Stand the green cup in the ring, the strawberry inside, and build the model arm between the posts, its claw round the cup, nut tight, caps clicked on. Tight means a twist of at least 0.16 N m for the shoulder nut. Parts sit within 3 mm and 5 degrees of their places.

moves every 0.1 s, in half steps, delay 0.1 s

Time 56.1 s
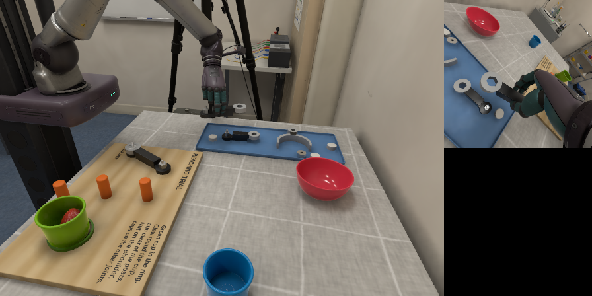C532 R496590457501600500515500401020t515528624i524563625m506563625r490543556l478542551e443483433

R412500389500460500500
R411500387500462500500
R411500387500462500500
R411498387500462500500
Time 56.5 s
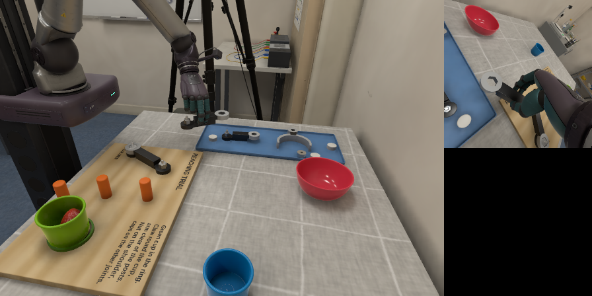C532 R482590439501600500537500407020t515528624i524563625m506563625r490543556l478542551e426472424

R412498389500460500500
R410498389500462500500
R410500389498462501500
R411502391498462501500
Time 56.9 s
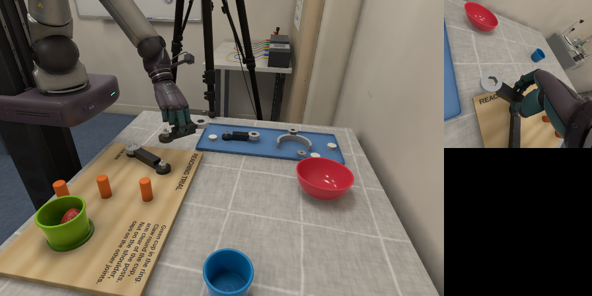C532 R468590420501600501557500418020t515528624i524563625m506563625r490543556l478542551e407464423

R414506397500464500500e420488491
R421514409500470500500e434500463
R433524423500478500500e448514437
R454536445500486500500
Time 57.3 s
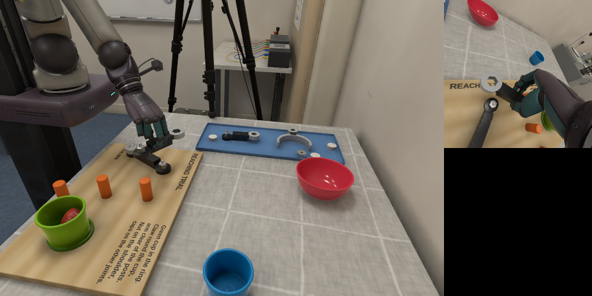C532 R455591402501600500572500431020t515528624i524563625m506563625r490543556l478542551e393461422

R473542467500492500500
R488532486
hold
hold
